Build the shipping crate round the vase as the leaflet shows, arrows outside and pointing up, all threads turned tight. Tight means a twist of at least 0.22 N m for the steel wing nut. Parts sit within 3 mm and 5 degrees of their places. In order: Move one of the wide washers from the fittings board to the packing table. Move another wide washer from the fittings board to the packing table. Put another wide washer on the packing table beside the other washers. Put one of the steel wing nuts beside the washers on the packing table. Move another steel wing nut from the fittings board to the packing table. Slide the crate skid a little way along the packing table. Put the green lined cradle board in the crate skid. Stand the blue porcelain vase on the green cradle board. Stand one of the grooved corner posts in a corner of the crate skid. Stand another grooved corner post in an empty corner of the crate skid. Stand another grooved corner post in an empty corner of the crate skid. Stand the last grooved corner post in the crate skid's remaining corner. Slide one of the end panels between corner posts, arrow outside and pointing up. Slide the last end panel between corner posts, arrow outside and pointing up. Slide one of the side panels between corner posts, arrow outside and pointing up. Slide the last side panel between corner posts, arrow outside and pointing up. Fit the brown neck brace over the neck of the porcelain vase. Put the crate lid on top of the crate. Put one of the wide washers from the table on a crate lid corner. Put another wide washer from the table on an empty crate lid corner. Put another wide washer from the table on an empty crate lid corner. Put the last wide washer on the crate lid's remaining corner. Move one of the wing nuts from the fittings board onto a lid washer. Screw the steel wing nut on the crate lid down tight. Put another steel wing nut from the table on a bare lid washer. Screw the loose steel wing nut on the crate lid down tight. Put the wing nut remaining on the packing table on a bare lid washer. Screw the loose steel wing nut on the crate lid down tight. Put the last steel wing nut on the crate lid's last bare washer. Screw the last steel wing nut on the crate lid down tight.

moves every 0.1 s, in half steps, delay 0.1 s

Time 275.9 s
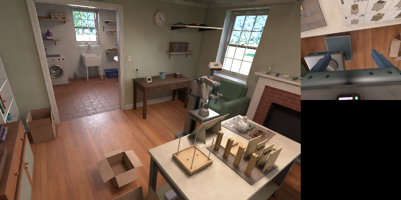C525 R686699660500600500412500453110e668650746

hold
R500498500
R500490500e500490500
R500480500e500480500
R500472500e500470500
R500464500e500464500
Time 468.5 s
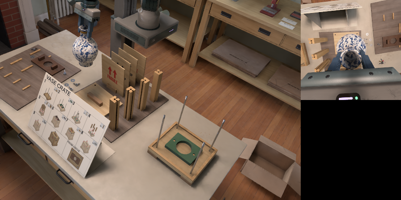C544 R451669513488598484423501563047e512607592

R586496463
R586498463
R584498465
R584496465
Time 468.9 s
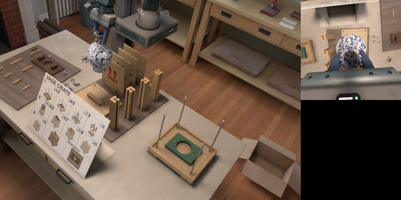C544 R466669506488598485423500563047e518607591

R584496465
R586496463
R586498463
R586496463
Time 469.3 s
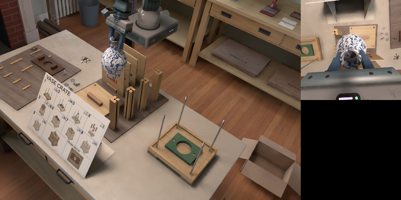C544 R487669497488598485423500563047e527611588

R586496465
R586496463
R588498463
R586498463498502502500
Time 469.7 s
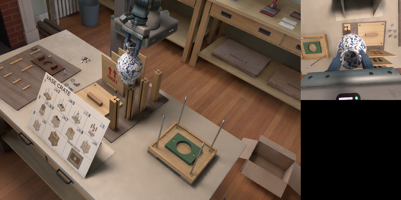C544 R502669490488598485423500563047e532615584

R584496465
R578496468500500500500
R559496476
R536498484
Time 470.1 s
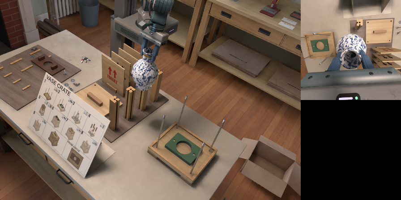C544 R520669482487598485423500564047e537623578

R515496494
hold
hold
hold
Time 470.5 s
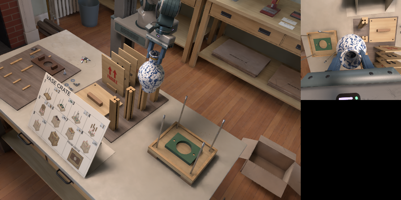C544 R525669479488598485423500564047e537626575

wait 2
B503500500
B512500500
B525500500
B538500501
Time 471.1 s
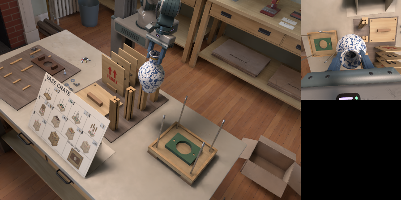C544 R525669479488598485423500564047e538626574

B548500501
B556500501
B562500500
B566500500
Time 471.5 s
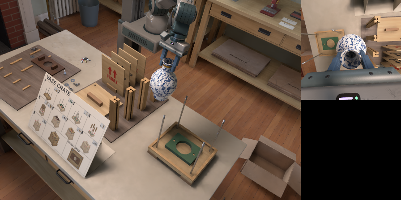C544 R543669465488598485423500564047e558626558

B566500500
B562500501
B556500501
B548500500
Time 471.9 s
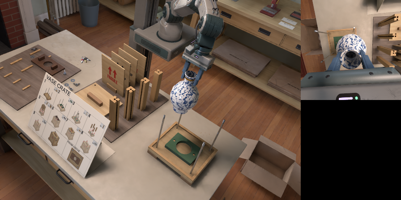C544 R563669449488598485423500564047e574626545

B538500500
B525500500
B511500500
hold
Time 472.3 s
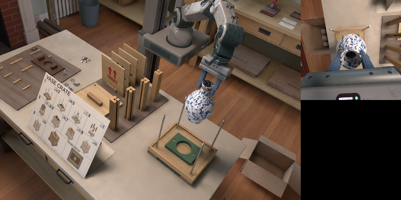C544 R576670438488598485423500563047e587626535

hold
hold
R504498500
hold
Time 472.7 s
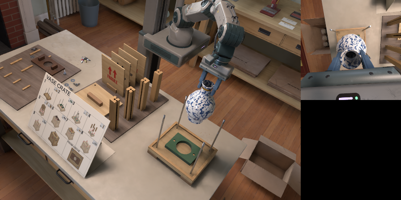C544 R576669438488598485423500564047e588626535

hold
hold
hold
R500508502
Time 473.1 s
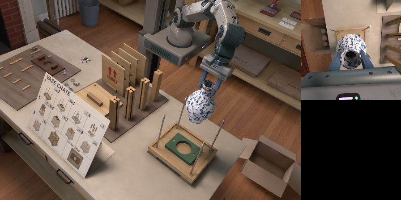C544 R576669439488598485423500564047e588626535

R500524502
R500552502
R498574500
R498592500
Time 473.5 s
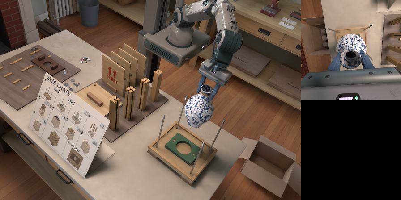C544 R576678439488598485423500564047e589626535

R498600500
R498600500
R498598502
R498592500
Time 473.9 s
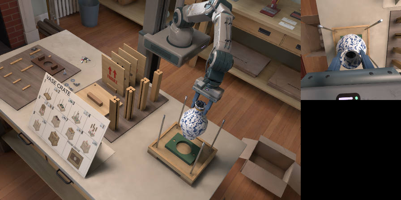C544 R575702438488598485423500564047e593629534

R500582500
R500560500
R500536502
R500514502
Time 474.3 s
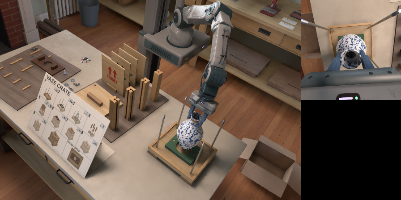C544 R575716438488598485423500564047e594633531

R500502502
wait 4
R500494502
hold
hold
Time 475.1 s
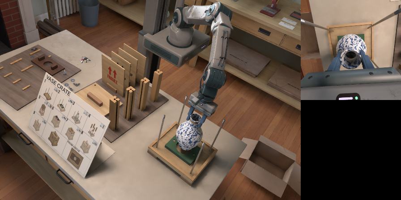C544 R575717438488598485423500564047e594634531

hold
R498502500
R496508500
R496516498
R498522498
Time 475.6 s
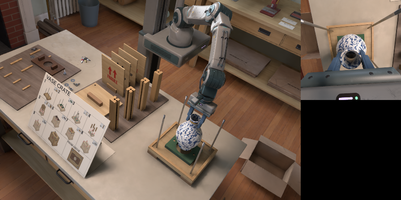C544 R575718438488598485423500564047e594635531

R500526498
R500524500
R500516502
R500508502
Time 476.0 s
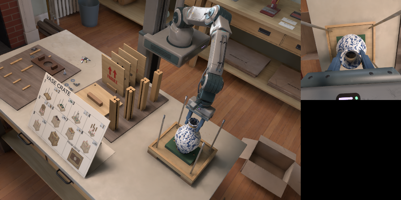C544 R574724438488598485423500564047e594637529

hold
R500498500
hold
hold
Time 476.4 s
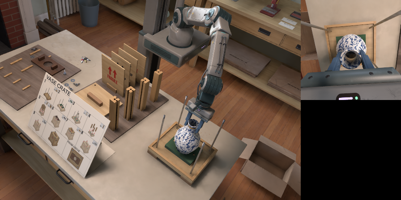C544 R574725438488598485423500564047e594638529

R500498502
R500500504
R500502502
R500506500500500500522
hold
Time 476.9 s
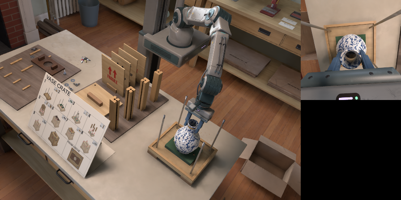C544 R574726438488598485423500564047e594638529

R500502502
hold
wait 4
R500502500
hold
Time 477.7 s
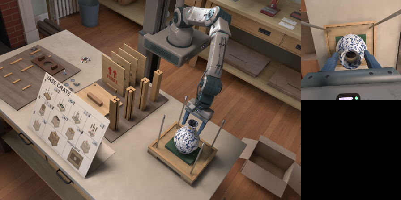C544 R574726438488598485423500564069e594638529

hold
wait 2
R500498500
R500488500
R500472500
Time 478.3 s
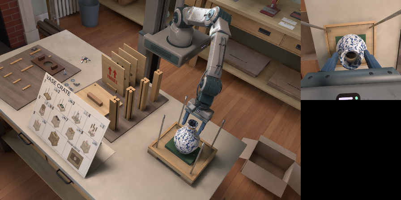C544 R574726438488598485423500564069e594638529

R500446502
R495428508
R486426521
R472438537
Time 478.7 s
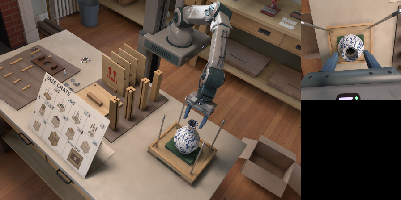C544 R573713440488598485423500564069e593631533

R457458560
R446476577500500500494
R439488586e488434553
R436494590502500500496e484440553
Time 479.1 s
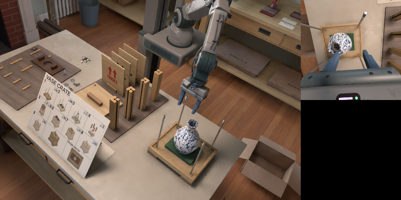C544 R563706454488598484423501564063e591616543

R434496591e478444552
R434496591e472448551
R434496593500502500500e470452551
R434496593e468456551
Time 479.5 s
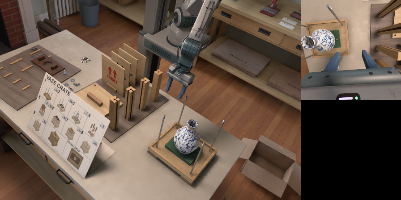C544 R551706471487598485423500564059e587607552

R434496593
R434496591
R434496591502502498500
R434496591
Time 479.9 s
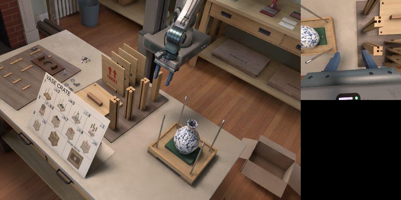C544 R537705491487598484423500564059e580598563

R436498590
R438498590
R436496590
R434496591
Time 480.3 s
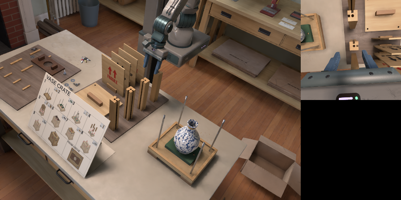C544 R524704510488598485424501565059e573593574

R434496591
R436496592
R434496591
R434496591
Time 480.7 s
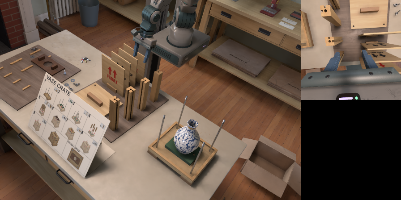C544 R508703532488598485424501565059e566588586

R434496591
R434496591
R434496591502502500500
R434496591
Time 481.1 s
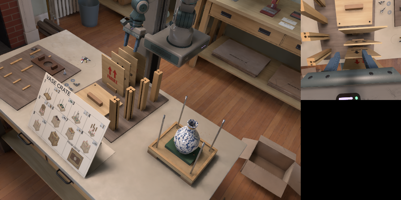C544 R496702549488598485424501565059e562587591

R434496591
R434498591
R434496591
R436496592
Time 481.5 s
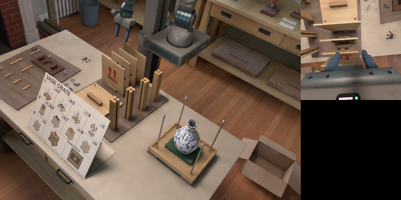C544 R482701569488598485424501565059e557588593

R438496590500502500500
R441496582
R455496560
R472498537
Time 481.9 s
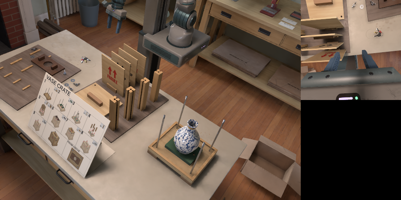C544 R470701587488598485425501566059e549590593

R488500519
hold
hold
hold
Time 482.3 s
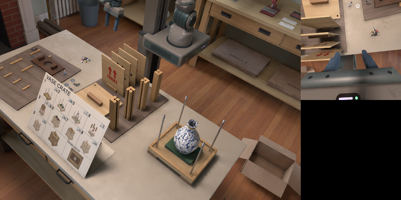C544 R467700590488598485425501566059e546591592

hold
hold
B505500500
B514500500
B525500500
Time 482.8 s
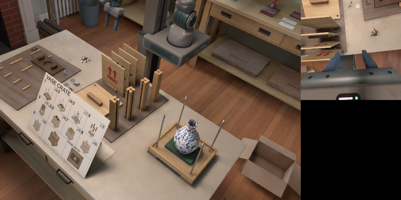C544 R468701590488598485425501566059e546591592

B536500499
B545500499
B553500499
B559500499
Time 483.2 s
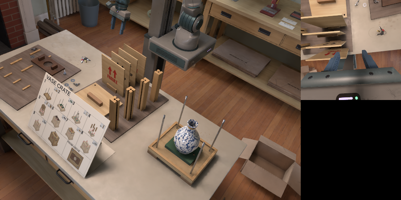C544 R478701581488598485425501566059e557591583

B564500499
B568500499
B570500499
B570500499
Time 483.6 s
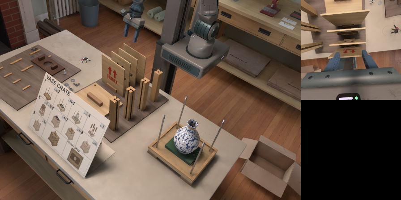C544 R502700563488598485425501566059e583591562

B569500499
B566500499
B561500499
B555500500
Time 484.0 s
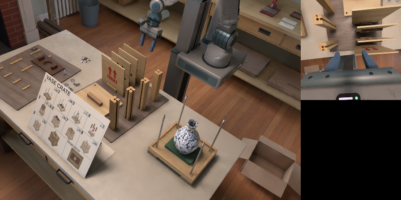C544 R521700547488598485425501566059e600591548

B547500500
B539500500
B529500500
B519500500
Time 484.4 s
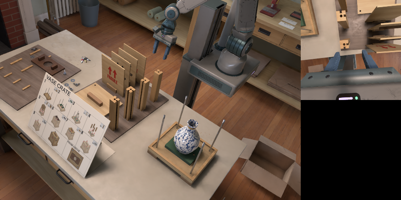C544 R537700534487598485425500566059e616591535

hold
hold
hold
hold
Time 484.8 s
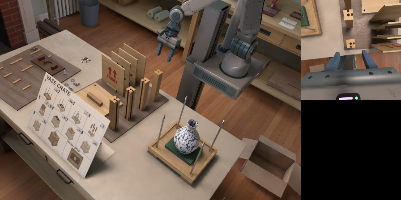C544 R541700531488598485425501566059e619591532

hold
hold
hold
R498512498
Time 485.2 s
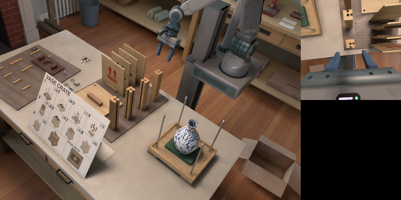C544 R541700531488598485425501566059e619591532

R497530494
R491560489
R488582485
R488592485
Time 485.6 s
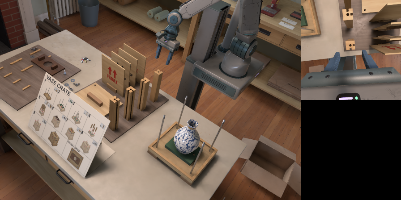C544 R540707530488598485425501566059e615593529

R490586485
R491572489
R493558491
R495540493
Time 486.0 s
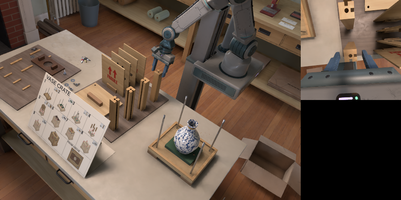C544 R537727526488598485425501567059e600602523

R496524496
hold
R500502498
hold
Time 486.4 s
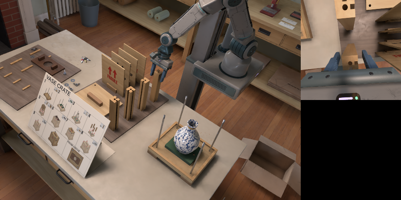C544 R537731526488598485425501567059e597604523

R502500500500502500460
R500500500500502500460
R500500500500500500460
R500500500500500500490
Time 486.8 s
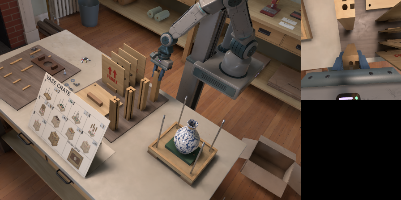C544 R537731525488598485426501567034e597604522

R500500500500500500490
R500500500500500500490
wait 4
R500488500
R500470500
R502444500
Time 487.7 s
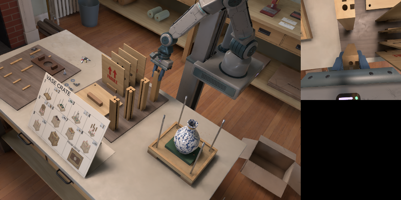C544 R537730526488598485426501567034e598603523

R502420502
R500402500
R500394500
R500392500
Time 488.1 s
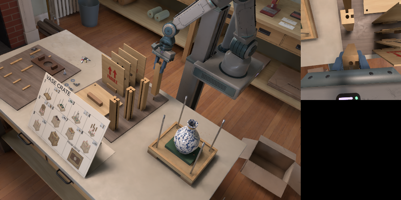C544 R537715526488598485426501567034e608597525

R500392502
R498390502
R498388500
R500390496
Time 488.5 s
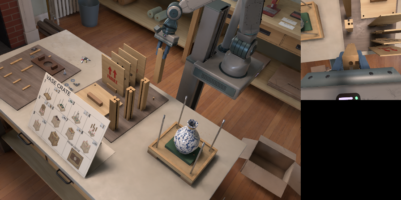C544 R537689526488598485426501567034e623589534

R503396492
R506408483
R507422471
R513440451
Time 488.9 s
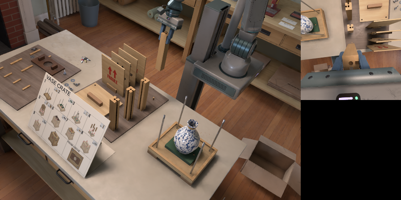C544 R537670524487598485426500567034e629587539

R519456436
R524472422
R528484410
R531494401500498500500
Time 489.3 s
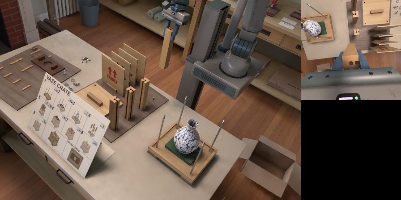C544 R541660511487598485426500567034e633586541

R532498393
R534500391
R534498391498498500500
R533498395
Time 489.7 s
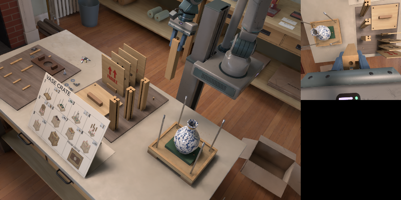C544 R548659486488598486425500566034e633587533

R531498397
R531498395
R534498393
R534500393500498502500
